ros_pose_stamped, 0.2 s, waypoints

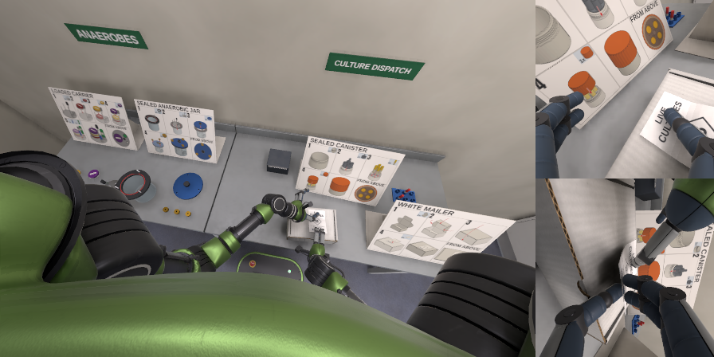R 298 -171 934, 88 -9 -46, 47 4 88, 0, tips 0 -9 145, 12 6 147, -12 6 146. L 424 -129 935, 62 -55 -57, -77 -58 -27, 99, tips 0 58 145, 12 -58 147, -12 -58 146. Base. Camera 90 12 1789, 44 8 -89, 18 -98 0
right_pose: {position: {x: 0.2983, y: -0.1710, z: 0.9344}, orientation: {x: 0.608, y: 0.601, z: 0.331, w: 0.399}}
right_gripper: {position: 0.0000}
right_thumb: {thumb_x: 0.0000, thumb_y: -0.0094, thumb_z: 0.1450}
right_index: {index_x: 0.0115, index_y: 0.0060, index_z: 0.1472}
right_middle: {middle_x: -0.0115, middle_y: 0.0060, middle_z: 0.1460}
left_pose: {position: {x: 0.4237, y: -0.1293, z: 0.9350}, orientation: {x: 0.764, y: -0.448, z: 0.456, w: 0.090}}
left_gripper: {position: 0.0987}
left_thumb: {thumb_x: 0.0000, thumb_y: 0.0576, thumb_z: 0.1451}
left_index: {index_x: 0.0115, index_y: -0.0581, index_z: 0.1467}
left_middle: {middle_x: -0.0115, middle_y: -0.0582, middle_z: 0.1464}
base: {forward: 0.0000, left: 0.0000, turn_left: 0.000}

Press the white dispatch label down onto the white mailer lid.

right_pose: {position: {x: 0.2979, y: -0.1718, z: 0.9371}, orientation: {x: 0.609, y: 0.601, z: 0.331, w: 0.399}}
right_gripper: {position: 0.0049}
right_thumb: {thumb_x: 0.0000, thumb_y: -0.0134, thumb_z: 0.1450}
right_index: {index_x: 0.0115, index_y: 0.0100, index_z: 0.1472}
right_middle: {middle_x: -0.0115, middle_y: 0.0100, middle_z: 0.1460}
left_pose: {position: {x: 0.4234, y: -0.1284, z: 0.9257}, orientation: {x: 0.762, y: -0.454, z: 0.456, w: 0.071}}
left_gripper: {position: 0.1046}
left_thumb: {thumb_x: 0.0000, thumb_y: 0.0630, thumb_z: 0.1450}
left_index: {index_x: 0.0115, index_y: -0.0581, index_z: 0.1468}
left_middle: {middle_x: -0.0115, middle_y: -0.0584, middle_z: 0.1464}
